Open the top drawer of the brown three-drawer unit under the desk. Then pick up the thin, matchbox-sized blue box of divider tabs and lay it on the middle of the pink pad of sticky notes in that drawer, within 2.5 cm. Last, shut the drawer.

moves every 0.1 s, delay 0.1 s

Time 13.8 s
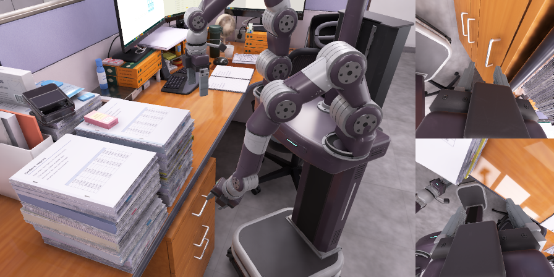C535 R492618496500600499458500591094e549526512 L505707448460581543423445531045e547592424

L499506503502497502500e497507502
L500501501
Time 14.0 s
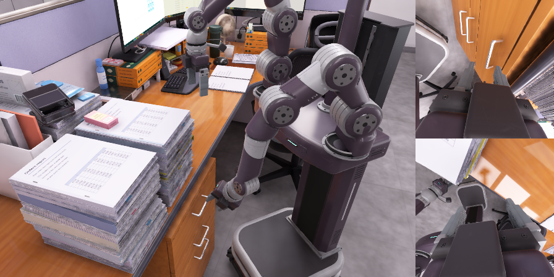C535 R492619496500600499458500591094e549526512 L504710449458580543423444529045e546597425

hold
hold
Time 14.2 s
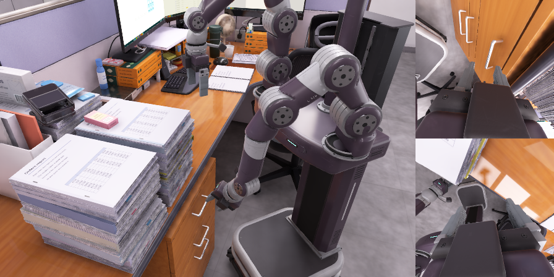C535 R492619496500600499458501591094e549526512 L504710449457579543423443528045e546597425

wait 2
L496504503500500500481
L490509505
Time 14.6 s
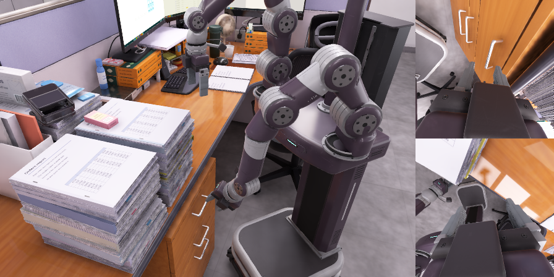C535 R492619496500600499458501591094e549526512 L504710449457579543423443527045e546597425

L484516508
R500500500500500500476 L481520511
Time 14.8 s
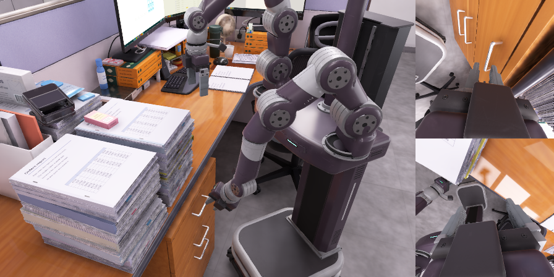C535 R492618496500600499458500591094e549526512 L501712451457579543423443528026e545600426

R498502501499501502500 L483520511
R494505502498501504500 L487517510499500501500
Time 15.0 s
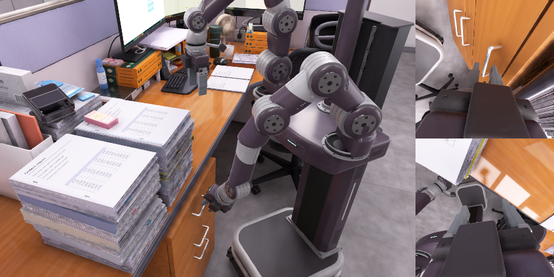C535 R492619496500600499458500591070e549526512 L497717453457579544423443527026e542605428

R488509504496502507500 L492512507
R482513506493503509500 L496508505500500501474
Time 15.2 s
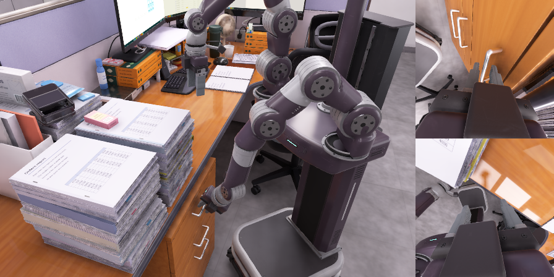C535 R490620497496600497459501591070e549526512 L494721455457579543423443528026e541609429

R476515508492505512500 L498504502500500500500
R471514510491506514500
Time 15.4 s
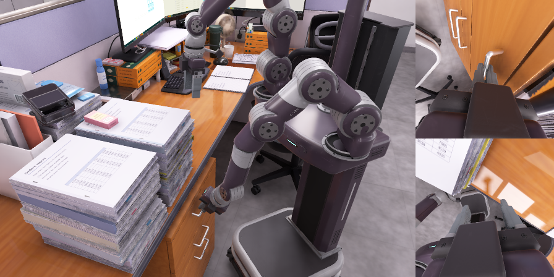C535 R485623498489599492462503592070e547527512 L493722456457579543423443528010e540611430

R468509513491507516500
R466503514491508516500
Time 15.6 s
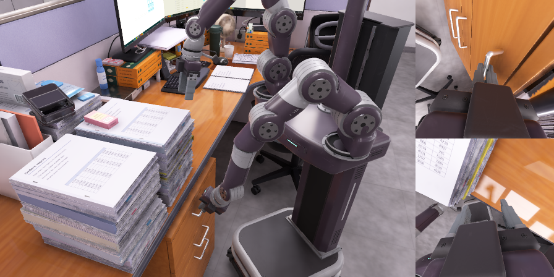C535 R479627500479597486466506594070e545527513 L493722456457579543423443528010e540611430

R465498514492509516500 L504500499
R465494514493510515500 L510500497
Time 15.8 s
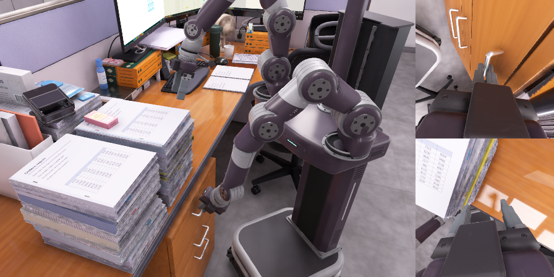C535 R471627503467593482471508595070e543528514 L493722456457579543423443528010e540611430

R466491512493510515500 L522500493
R468488510493511515500 L532500489
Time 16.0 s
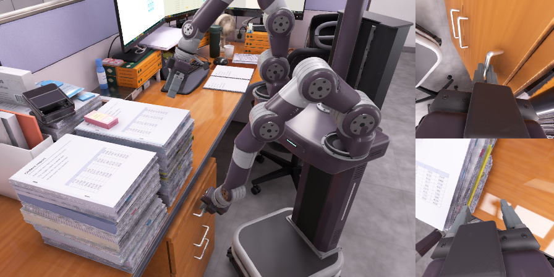C535 R463626507457588480477511597070e540529516 L496722455457579543423443528010e541611430

R469486506494513515500 L541500486
R469485501495513514500e500505499 L547500485e508495485
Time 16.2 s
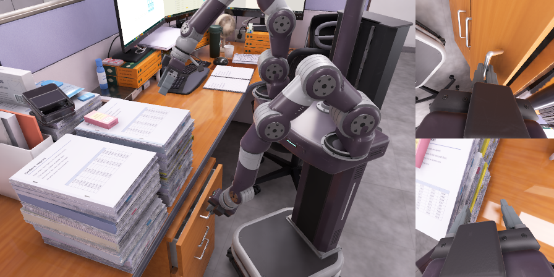C535 R456624509446582480484513598070e539531516 L503722452456579543423442528010e544610428

R468486495496514513500e497503499 L550499484501501499500e503495482
R468488491497515511500e495503497 L550499485e502498478
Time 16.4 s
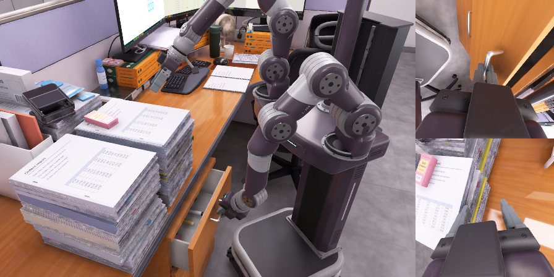C535 R450621509437576483492516598070e539533516 L513722448456579542423442528010e547609425

R469489486497516509500e494504495 L549499485e504501475
R470488481498517508500 L551499485
